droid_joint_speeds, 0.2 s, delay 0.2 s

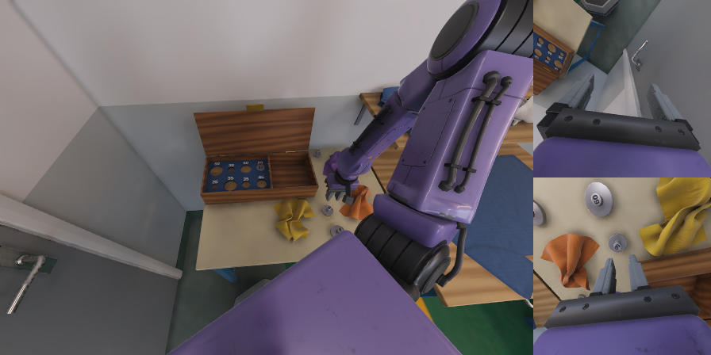R joints 155 29 -37 134 -27 -12 16, 275 -439 128, 0 0 -100, 49 87 0, 26. L joints 157 -15 -45 65 78 -135 18, 470 352 616, 0 0 -100, 0 100 0, 94. Torso joints 824. Base. Head -31 54. Camera 112 -37 740, 50 -30 -81, -52 -85 0

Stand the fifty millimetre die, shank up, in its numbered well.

[-0.59, 0.20, 0.17, -0.21, -0.11, 0.42, -0.10, 0.28, 0.00, 0.00, 0.00, 0.01, 0.00, 0.00, -0.01, 0.00, 0.000, 0.000, 0.000, 0.00, 0.00, 0.00]
